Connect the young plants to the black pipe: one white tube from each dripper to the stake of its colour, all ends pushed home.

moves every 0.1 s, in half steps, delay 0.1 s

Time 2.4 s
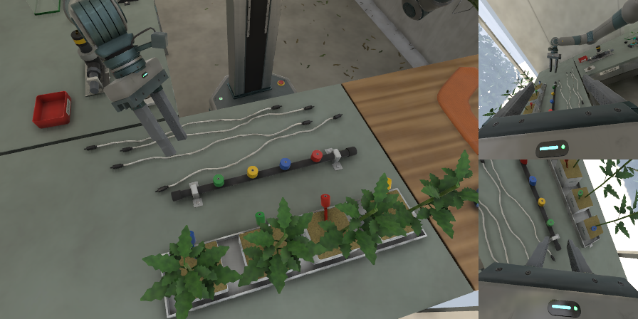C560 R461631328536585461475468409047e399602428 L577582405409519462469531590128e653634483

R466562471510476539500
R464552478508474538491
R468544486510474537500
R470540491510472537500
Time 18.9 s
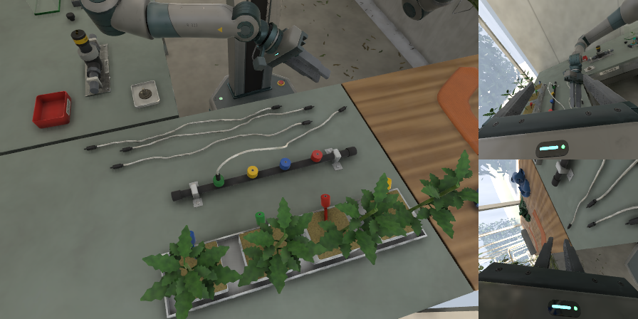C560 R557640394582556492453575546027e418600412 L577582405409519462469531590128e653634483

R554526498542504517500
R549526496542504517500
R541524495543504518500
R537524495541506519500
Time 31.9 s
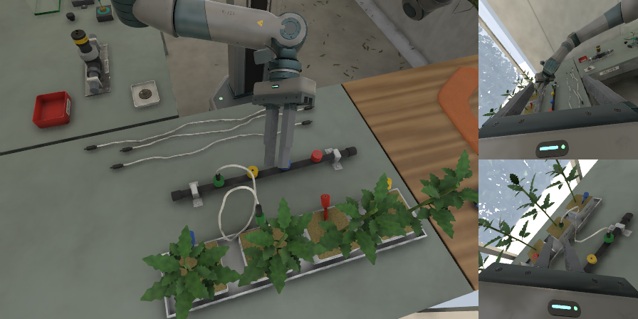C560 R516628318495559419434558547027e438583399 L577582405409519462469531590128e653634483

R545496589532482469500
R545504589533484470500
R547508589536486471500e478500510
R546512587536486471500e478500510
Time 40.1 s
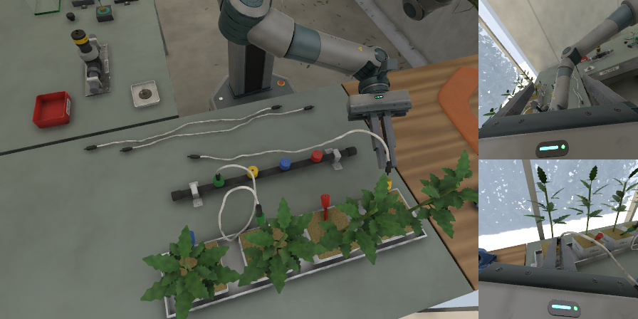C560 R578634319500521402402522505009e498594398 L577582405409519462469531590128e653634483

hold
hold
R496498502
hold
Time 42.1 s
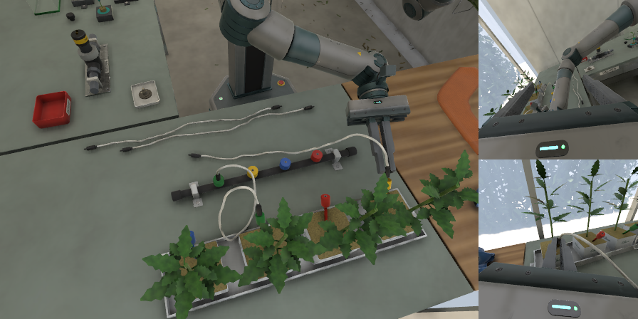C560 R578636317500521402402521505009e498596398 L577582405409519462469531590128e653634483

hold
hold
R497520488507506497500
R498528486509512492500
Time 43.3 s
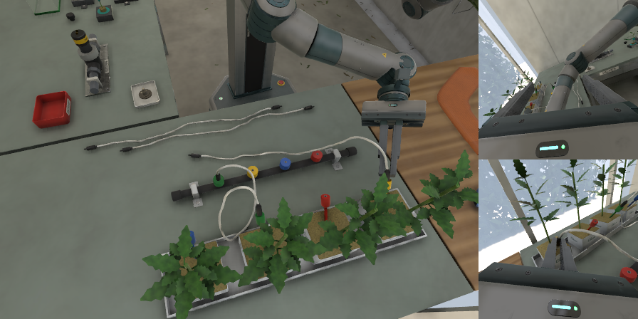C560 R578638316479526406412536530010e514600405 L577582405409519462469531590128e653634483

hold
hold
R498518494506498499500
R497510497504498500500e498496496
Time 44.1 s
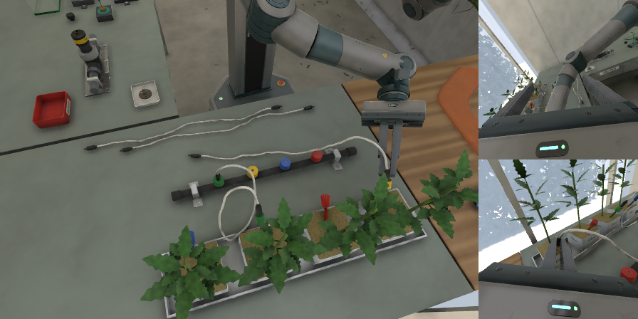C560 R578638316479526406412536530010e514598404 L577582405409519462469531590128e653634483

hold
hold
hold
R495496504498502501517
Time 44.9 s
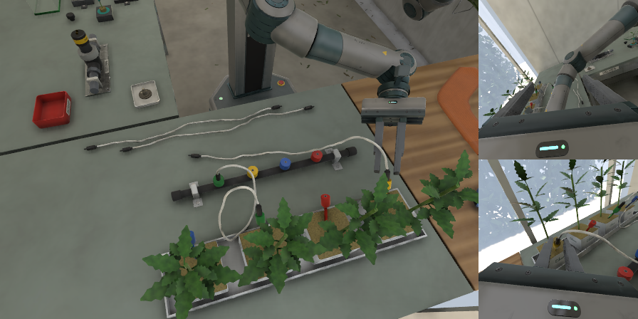C560 R578636318478526406412536530027e513598404 L577582405409519462469531590128e653634483

R486466543499472492500
R481470537496462491500
R481474532495458489500
R480476530497456488500
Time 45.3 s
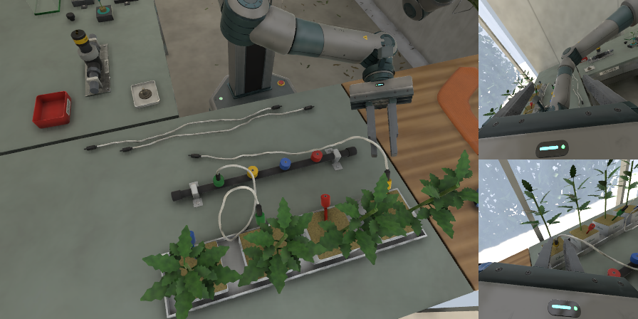C560 R576630326496525403410541514027e498595398 L577582405409519462469531590128e653634483

R480478530497454488500e376478482
R478476529497454488500e375480489
R478476529497454488500e374480496
R472476532495454489500
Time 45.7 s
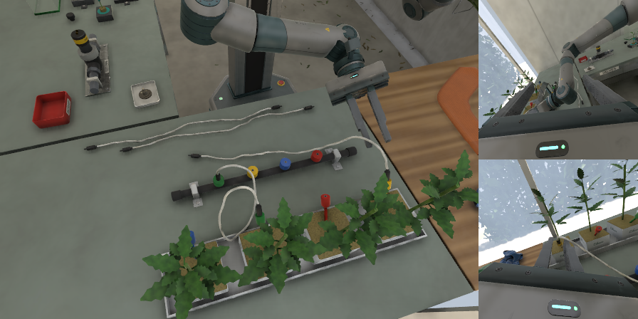C560 R572627331525523406412547489027e476592394 L577582405409519462469531590128e653634483

R467472534493454490500
R453466542491454493500
R441462550487454495500
R428460555484454498500
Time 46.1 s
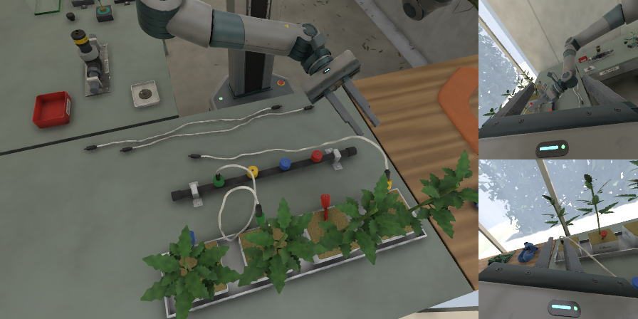C560 R566621337551517416422550463027e452589396 L577582405409519462469531590128e653634483

R421462554483454501500
R412466553481456506500
R404470550480460513500
R400476546477462518500
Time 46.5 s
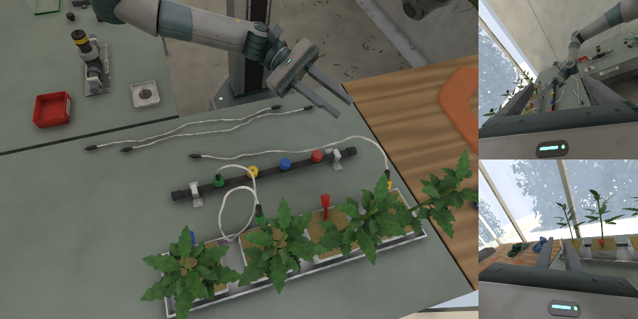C560 R551615346572510431435544438027e425586405 L577582405409519462469531590128e653634483

R398480542478462520500
R398490536481466526500
R395498530481470532500
R397504523481472537500
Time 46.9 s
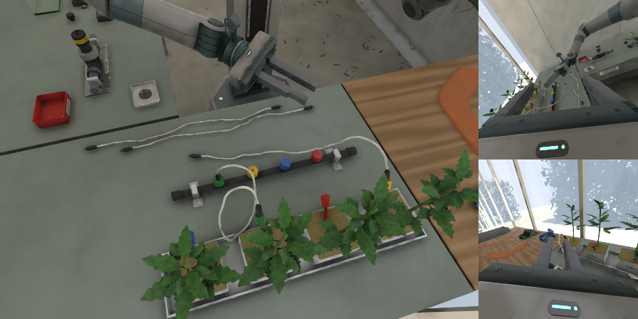C560 R533613353584513447445527421027e403581419 L577582405409519462469531590128e653634483

R399510520484474538500
R406514515486476539500
R411520510489480540500e464462542
R414524507490482543500
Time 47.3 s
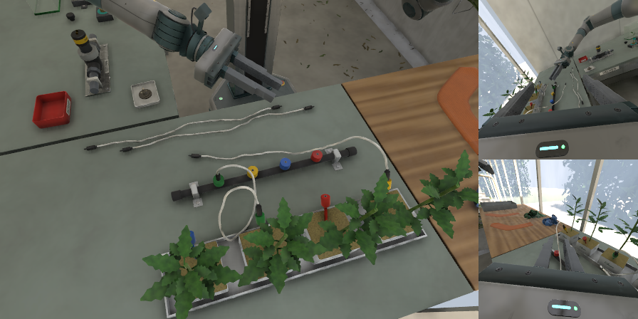C560 R515615356586528458455506411027e390575431 L577582405409519462469531590128e653634483

R415532504493482544500
R418534501496484545500
R423538498498484545500
R428538494500486546500
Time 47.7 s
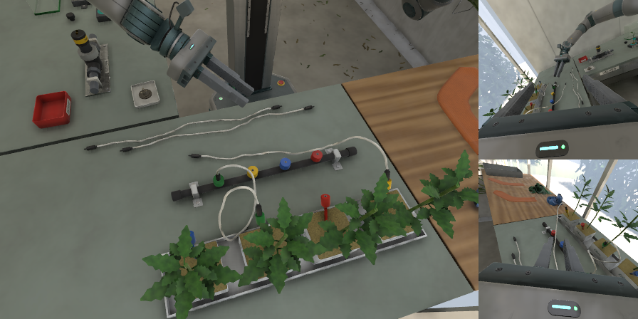C560 R499621357580549466465491407027e386569437 L577582405409519462469531590128e653634483

R430540493503488547500
R435542491503490547500
R440544491505490546500
R443546490505490548500
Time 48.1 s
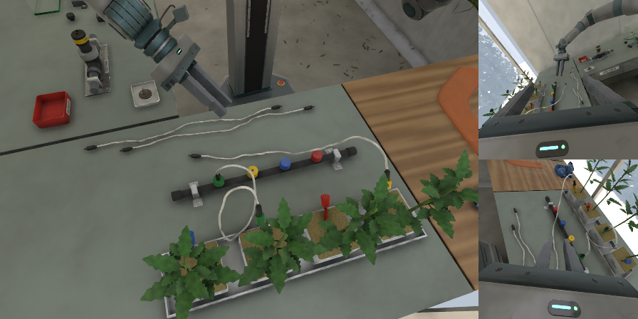C560 R487629355566570472476484404027e386566437 L577582405409519462469531590128e653634483

R448546490507490547500
R452544490509492546500e544468450
R457546490509494546500e548468449
R460544489511494545500
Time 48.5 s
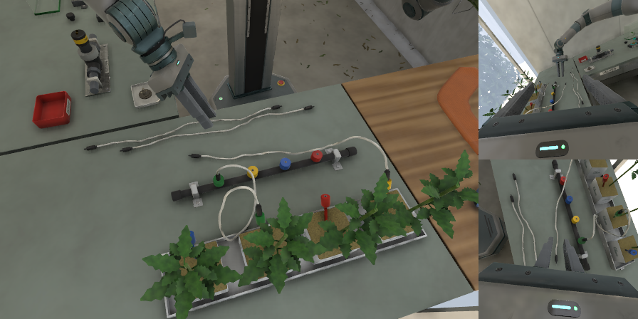C560 R477637353545587479487484402027e391563431 L577582405409519462469531590128e653634483

R463544490512494547500
R467540490514496546500
R473538492514498546500
R477536492514498546500
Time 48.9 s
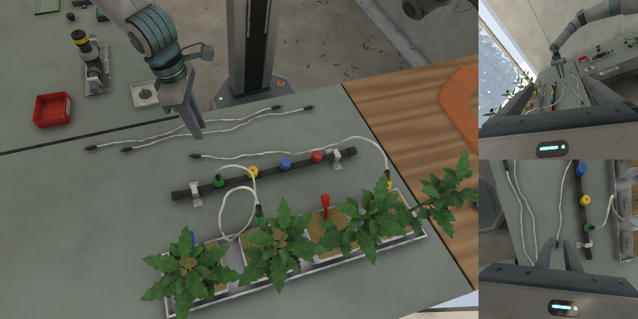C560 R470646350519597488494489401027e401558421 L577582405409519462469531590128e653634483

R480534494514498546500e584498437
R482534495515498546500e590510437
R485534496514498542500
R488540497509500531500
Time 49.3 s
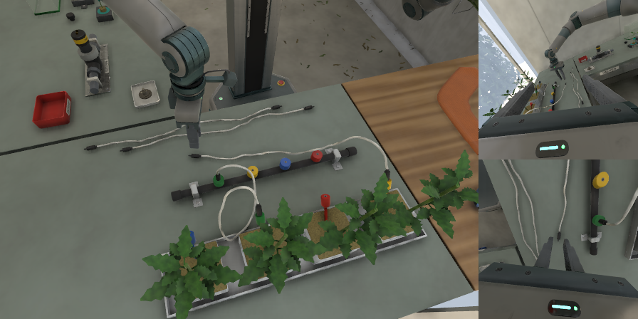C560 R467652349491600497497497400027e415557410 L577582405409519462469531590128e653634483

R490540498504500520500
R492530501
hold
hold
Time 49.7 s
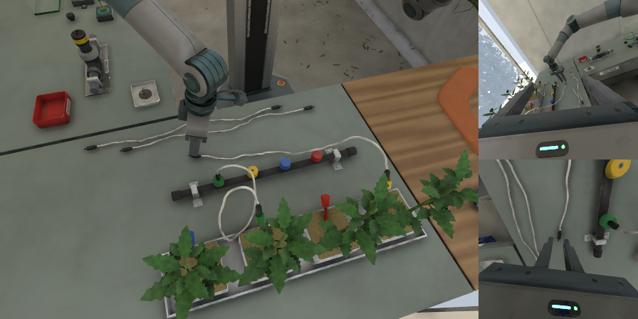C560 R465659348479598501498500400027e424559405 L577582405409519462469531590128e653634483

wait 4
R501496502
hold
R503496503
hold
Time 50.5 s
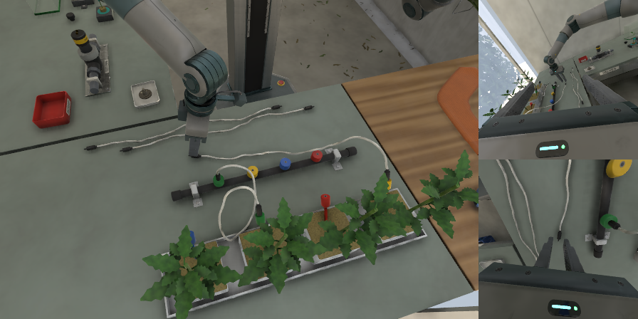C560 R465659348479598500498500400027e424560405 L577582405409519462469531590128e653634483

hold
hold
R500520500500498500500
R501542497500496500500
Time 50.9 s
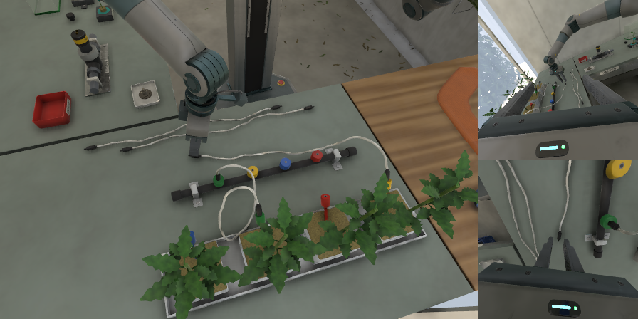C560 R465659348479598500498500400027e424559405 L577582405409519462469531590128e653634483

R500550500
R503542501500498500497
R501528502
R501520502
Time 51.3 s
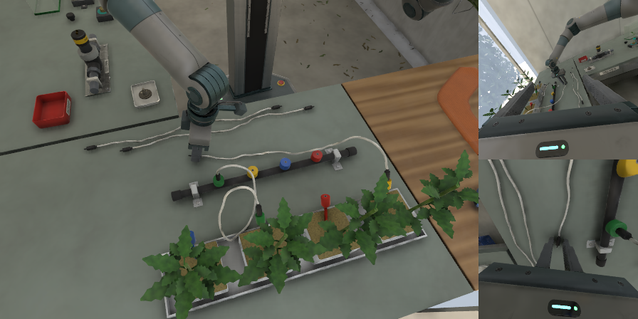C560 R465668347479598500499500400024e426564403 L577582405409519462469531590128e653634483

hold
hold
hold
R502498504500500500476
hold
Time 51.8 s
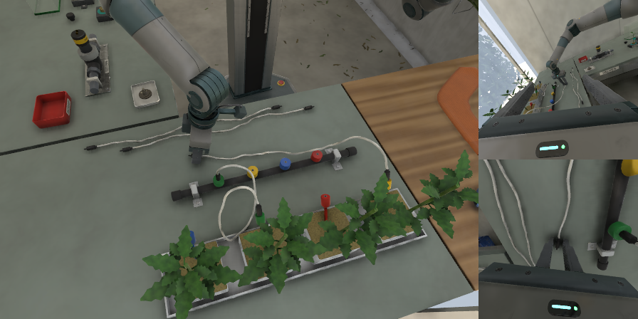C560 R465670347479598500499500400024e427565403 L577582405409519462469531590128e653634483

hold
hold
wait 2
R502474504499500494500
R503452503498502486500
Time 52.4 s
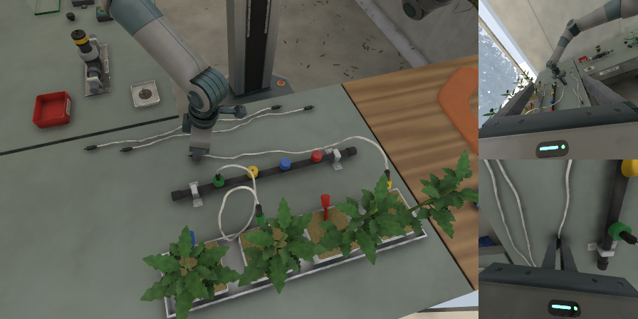C560 R465670347479598500499500400010e427565403 L577582405409519462469531590128e653634483

R507438501497504473500e451478528
R506442499497506462500
R508446499498506455500
R509450496497506453500
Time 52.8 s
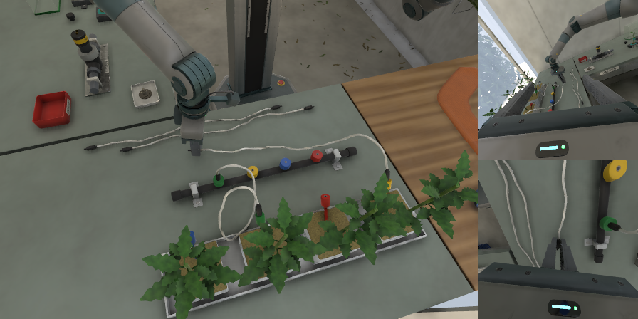C560 R466661347493600499498499400010e418562408 L577582405409519462469531590128e653634483

R513450494495504454500
R515452495494504455500
R520450496493504453500
R522452495493504453500
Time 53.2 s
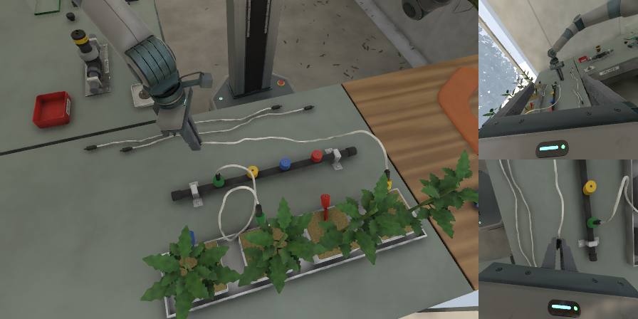C560 R468652346521598497494498400010e406564416 L577582405409519462469531590128e653634483

R523452492493502453500
R526456491491502454500
R528456490488502453500
R533460490488504453500
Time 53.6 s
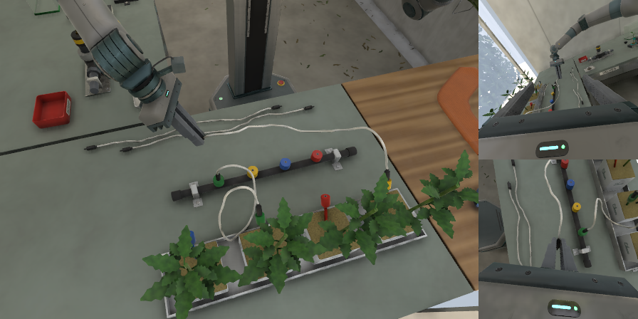C560 R472644345548587492491495400010e398568423 L577582405409519462469531590128e653634483

R536462489486504454500
R540464487487504455500
R544468485485506456500
R547472484485508456500
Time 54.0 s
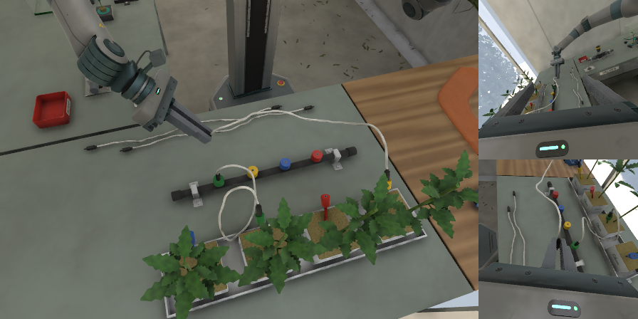C560 R478638342571569484487491401010e394573428 L577582405409519462469531590128e653634483

R551478482485510456500
R554484479485514456500
R558494477488516457500
R561504476491520458500
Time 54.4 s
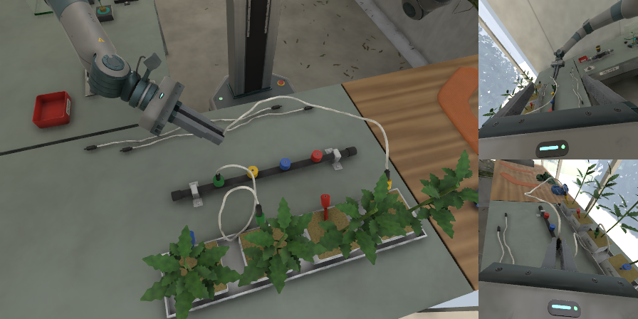C560 R487634338585546475479487403010e393580429 L577582405409519462469531590128e653634483

R561514474494526461500e521574493
R556524474497530464500e523584499
R551534476504532468500e527590501
R543542479510532472500e529596507
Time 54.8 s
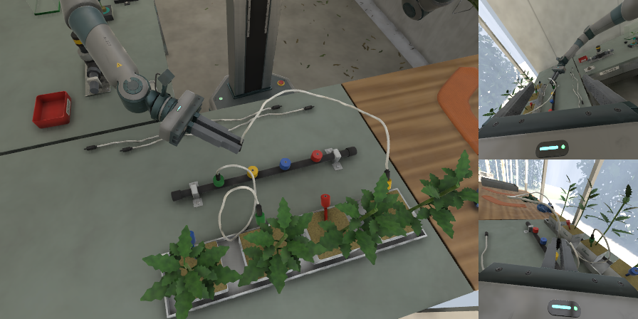C560 R498636333589523461462490408010e395593429 L577582405409519462469531590128e653634483

R534548483509524481500e530582504
R525548487
R515532494
hold
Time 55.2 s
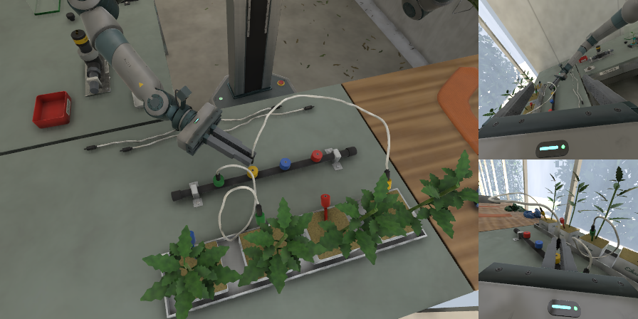C560 R504645329584514448448500415010e400607430 L577582405409519462469531590128e653634483

hold
hold
hold
hold
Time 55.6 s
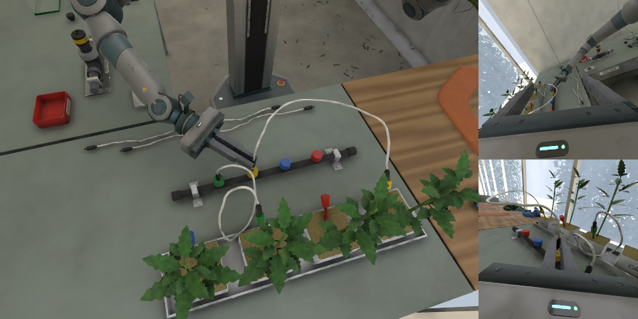C560 R505647329584514448448500415010e401609430 L577582405409519462469531590128e653634483

hold
hold
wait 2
R503502501
R504506498
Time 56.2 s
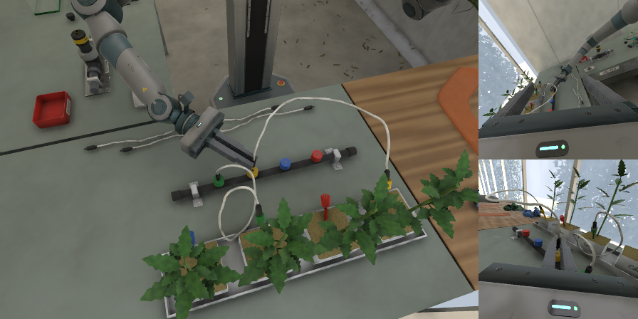C560 R505647329584514448448500415010e401609429 L577582405409519462469531590128e653634483

R504508498
R503508501
R502510504
R500514504501500502500
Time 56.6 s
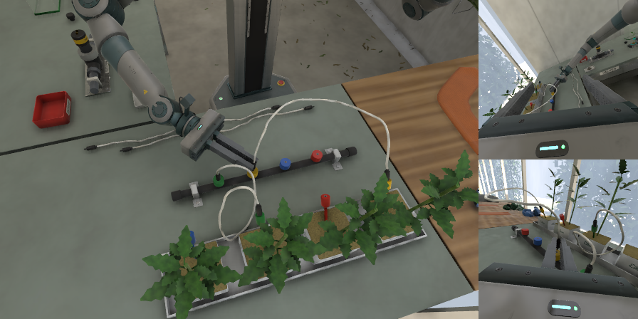C560 R505649328584514448448500415010e402610429 L577582405409519462469531590128e653634483

R499520503
R500522504502500504500
R499522503
hold
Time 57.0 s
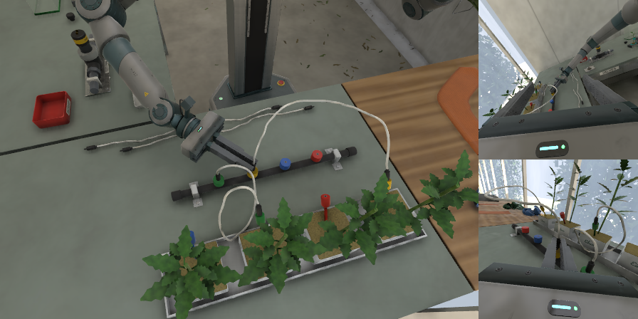C560 R505651328584514448448500415010e403611429 L577582405409519462469531590128e653634483

hold
hold
R499528503505494507500
R498538505506484508500
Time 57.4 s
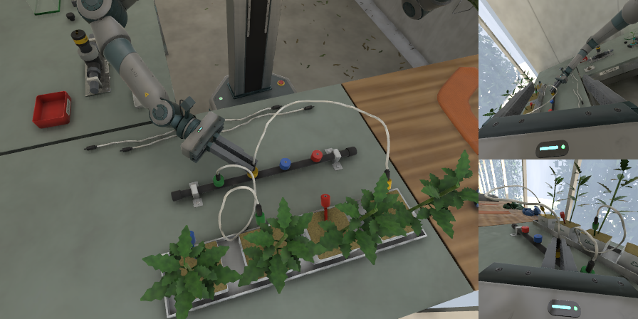C560 R505651328585514448448500415010e403612429 L577582405409519462469531590128e653634483

R498544505506474508500
R498546505506468508500
R500542504506464508500
R498538505505464511500
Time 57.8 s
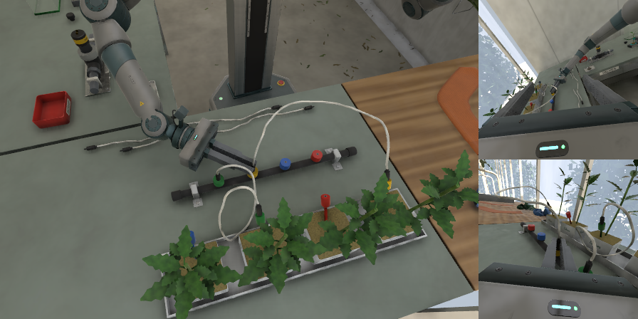C560 R505652329592513464463500407011e408610424 L577582405409519462469531590128e653634483

R497538503505476511500
hold
hold
hold
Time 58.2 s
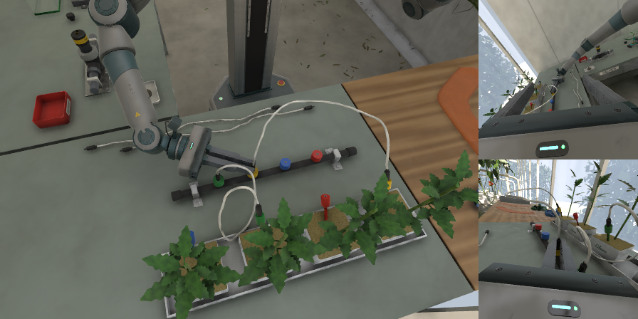C560 R505653329596514477476500403010e415609418 L577582405409519462469531590128e653634483

R497536503
hold
R499526503503500507500
R499514503502500504500
R501502502501500502500e498492496
R501492502499500498500
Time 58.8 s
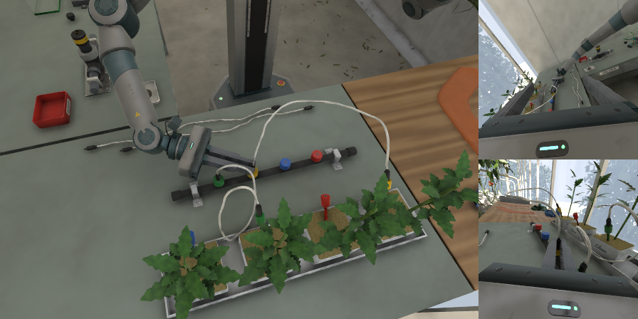C560 R505653329596514477476500403010e415609418 L577582405409519462469531590128e653634483

R503490501
hold
hold
hold
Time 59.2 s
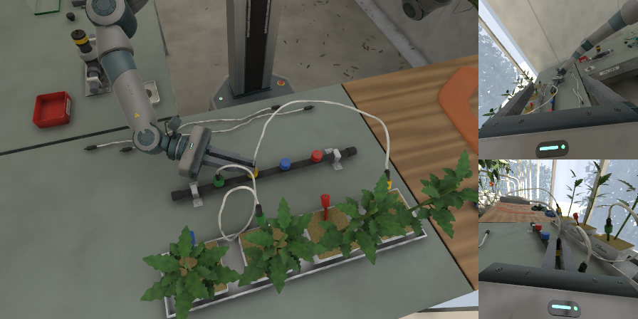C560 R505653329596513477477500403010e414608418 L577582404409519462469531590128e653634483

hold
R501492502499500498517
R497494503500500500500
R481486512
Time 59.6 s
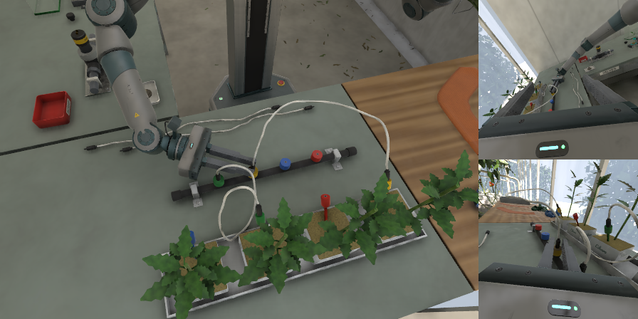C560 R505652329596513477477500403027e414608418 L577582405409519462469531590128e653634483

R459476522499500503500
R437462536494494511500
R427456549489484520500
R421454560487476530500
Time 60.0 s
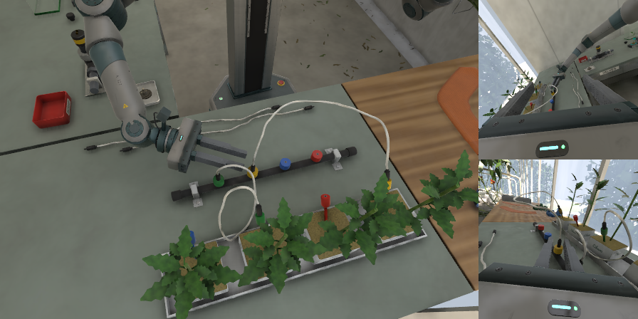C560 R497648333596517478478498402027e408604421 L577582405409519462469531590128e653634483

R419458565486474534500
R416460569487474536500
R414462572488476538500
R413464570489476540500
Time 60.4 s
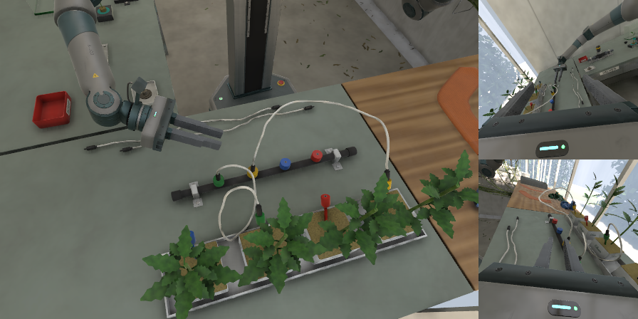C560 R483640344593535490495487401027e397591427 L577582405409519462469531590128e653634483

R412466569490478542500
R413470566490482543500e458440544
R416474563489484544500
R418478557489486544500
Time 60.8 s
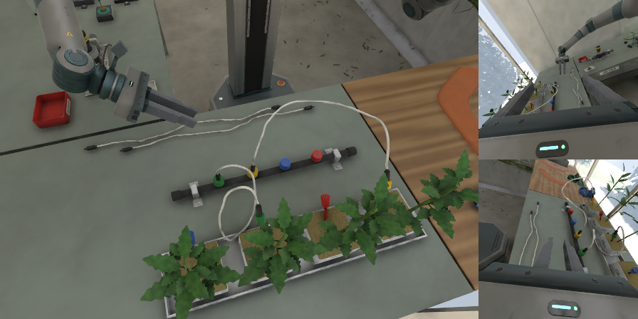C560 R467635356582558498511481402027e387579436 L577582405409519462469531590128e653634483

R419482550491486545500
R421486545491490545500
R425488537491492545500
R427492532489494546500
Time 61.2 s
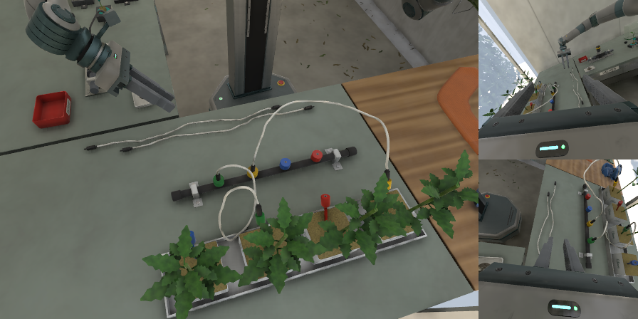C560 R452632364563578499524479405027e381573444 L577582405409519462469531590128e653634483

R431496526489494546500
R434500520491496545500
R437504514492498547500
R440508507492500547500
